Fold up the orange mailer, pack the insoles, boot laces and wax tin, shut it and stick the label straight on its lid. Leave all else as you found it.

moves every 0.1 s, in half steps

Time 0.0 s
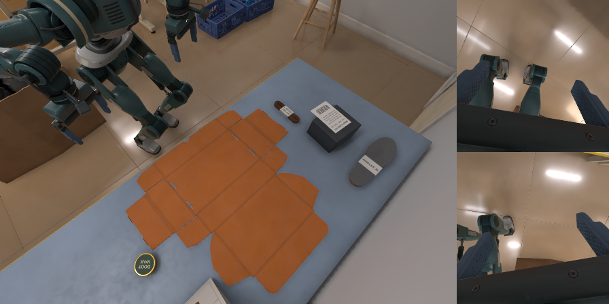C562 R403635345499600500458500409110e331586362 L462637429500600500458500409110e479594502

hold
R500494500 L500494500
R500482500e500482500 L500482500e500482500
R500468500e500466500 L500468500e500468500
R500466500e500464500 L500466500e500464500
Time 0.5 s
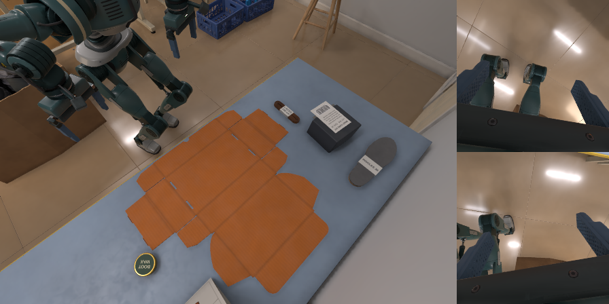C562 R403630345499600500458500409110e331582362 L462632429500600500458500409110e479590502

R500480500e500478500 L500480500e500478500
hold
hold
hold
R500498500
hold
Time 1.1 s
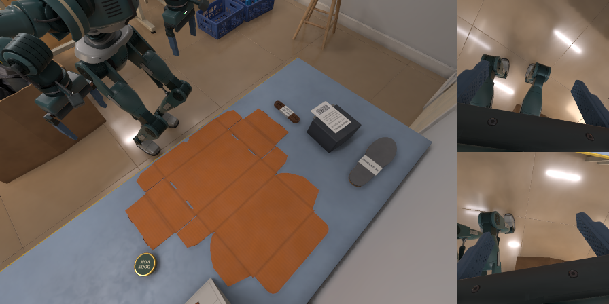C562 R403629345499600500458500409110e331579362 L462631429500600500458500409110e479587502

B501499498
B506494490
B514487478
B522480466
B527473457
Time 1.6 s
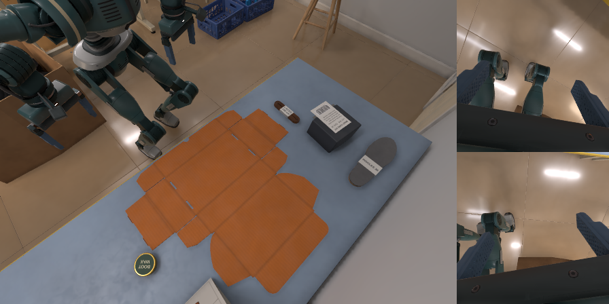C562 R397628337499600500453500412110e326579359 L461630418500600499452499412110e483587489

B531468449
B534465444
B536465442
B536465443
B533467446
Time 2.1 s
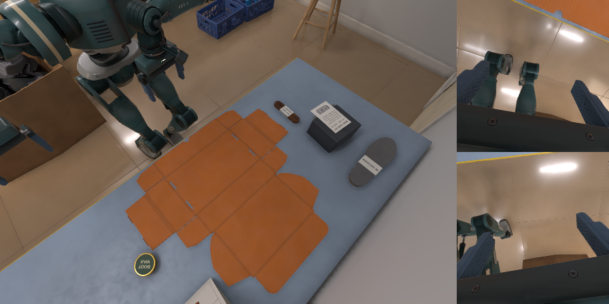C562 R374629311500600500436500423110e309579347 L453631377500600500435500424110e489587443

B529471452
B524476460
B518482470
B511489482
hold
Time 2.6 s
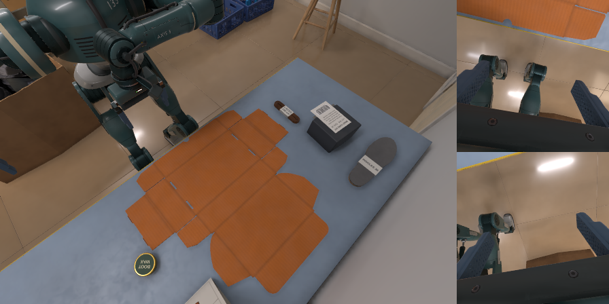C562 R355629296500600501426500433110e296579341 L443631351500600500426500433110e487587412

hold
R536508495497488490489 L523518490490512497500 B500500500
R572520485496476482478 L542536474482524494497
R586526480496470482500 L553546467479528491500
R586522483495470481482 L550544471477530490500
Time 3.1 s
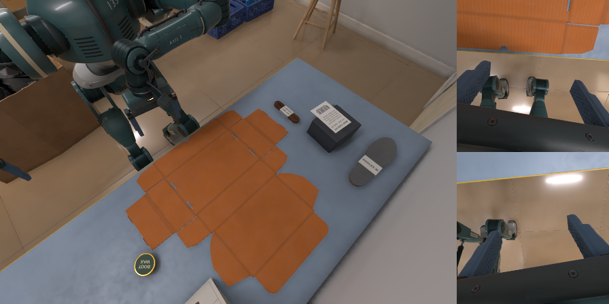C562 R370633293511599499439506421084e300580336 L451638346503599487416496447107e491591415

R586520483494470478500 L549542472476530492500
R586522480494470478487 L550542471478530493497
R586522483494468478500 L552542469479528491500
R586522483494470478487 L549542469476528492500
R586522483494470478500 L548542471476528492500e524530531
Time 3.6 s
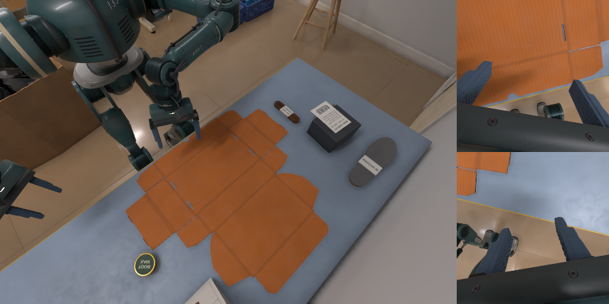C562 R393639288530595500465511407055e312577328 L465649338504594465404494473104e499600422

R586522483493470480487 L549542472477528490500e523528533
R586520483493470480500 L548540471477528490500e520530530
R585520485494470478486 L548542471478530493496
R585520485494470478500 L548540471478530493500
R579518485495472481500 L545536474479526491500
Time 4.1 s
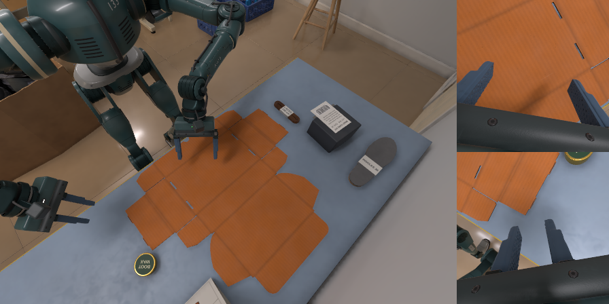C562 R416644284546588507494510401033e326579320 L477660330498584446400498501100e504609430

R550512491497482488500 L528524484486516495500
R518504496 L509508495
hold
hold
hold
hold
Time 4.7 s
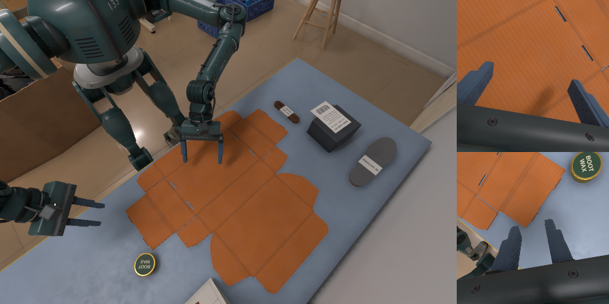C562 R420645283549586508500510400033e331581318 L480662328497582443400500505100e504612432

L500500500
R498498499
R492496497501502498500
R483494492501504498500
R475490491502506497500
R467486490505508496500e468500508
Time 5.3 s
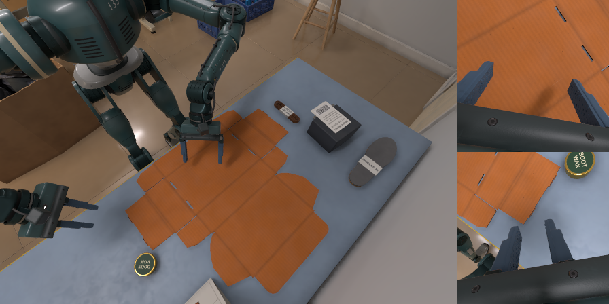C562 R417644282551586508497511401033e328581319 L480662328497582443400500505100e504612432

R459484488506510495500e464500510
R451482488508512493500
R443482486509514492500
R437480484510516490500
R433482479509516489500e443524525
